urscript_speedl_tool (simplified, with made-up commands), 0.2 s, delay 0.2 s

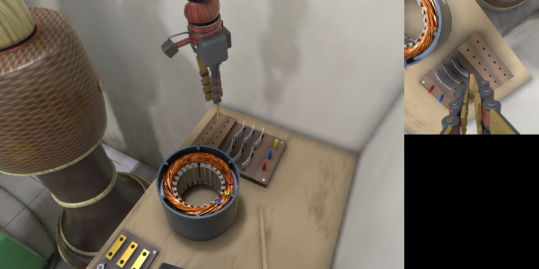R 14 446 512, 10 99 5, -38 -1 92, 6. Camera 684, -3 76 65, 100 4 0

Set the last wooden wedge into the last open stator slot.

speedl(in_tool([0.182, -0.085, -0.096, -0.19, -0.01, -1.79]), a=5)
rq_move(255)
